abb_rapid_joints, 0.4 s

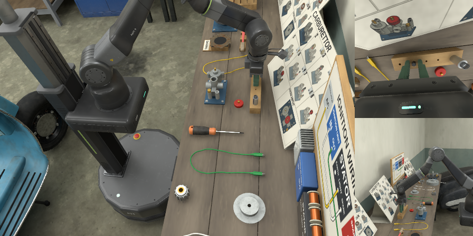R joints -17 56 70 0 54 20, 642 114 868, 0 0 -100, -4 -100 0, 21. Torso joints 480. Base. Camera 635 -717 1732, -25 57 -78, 97 18 -18
MoveAbsJ [-17.4,55.6,70.5,-0.1,53.9,19.7], vmax, fine, tool0;
g_MoveTo 21.4;
Set_torso [480.0];
Set_base [0.0,0.0,0.0];

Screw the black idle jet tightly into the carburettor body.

MoveAbsJ [-17.4,55.2,70.4,-0.1,54.3,19.7], vmax, fine, tool0;
g_MoveTo 0.4;
Set_base [0.0,0.1,0.0];
